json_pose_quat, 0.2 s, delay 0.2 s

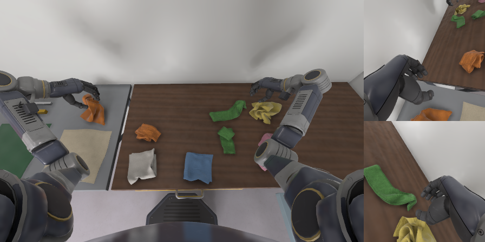R 592 -365 923, 10 8 -99, 80 58 13, 33, tips 15 23 124, 21 71 125, 4 71 125, -13 72 122, -27 74 110. L 495 371 1002, 15 -19 -97, -61 75 -24, 40, tips 15 -19 125, 21 -74 126, 4 -75 125, -12 -75 122, -28 -77 109. Base. Head 0 57. Camera 104 0 1471, 54 0 -84, 0 -100 0
{"right": {"position": [0.592, -0.365, 0.923], "rotation": [0.028, 0.454, 0.889, 0.057], "gripper": 0.033, "thumb": [0.015, 0.023, 0.124], "index": [0.021, 0.071, 0.125], "middle": [0.004, 0.071, 0.125], "ring": [-0.013, 0.072, 0.122], "little": [-0.027, 0.074, 0.110]}, "left": {"position": [0.495, 0.371, 1.002], "rotation": [0.039, -0.330, 0.936, -0.117], "gripper": 0.040, "thumb": [0.015, -0.019, 0.125], "index": [0.021, -0.074, 0.126], "middle": [0.004, -0.075, 0.125], "ring": [-0.012, -0.075, 0.122], "little": [-0.028, -0.077, 0.109]}, "base": [0.000, 0.000, 0.000], "head": [-0.001, 1.001]}

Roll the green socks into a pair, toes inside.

{"right": {"position": [0.556, -0.340, 0.923], "rotation": [0.024, 0.498, 0.866, 0.046], "gripper": 0.034, "thumb": [0.015, 0.022, 0.125], "little": [-0.027, 0.073, 0.110]}, "left": {"gripper": 0.039, "ring": [-0.012, -0.076, 0.122], "little": [-0.028, -0.078, 0.109]}}
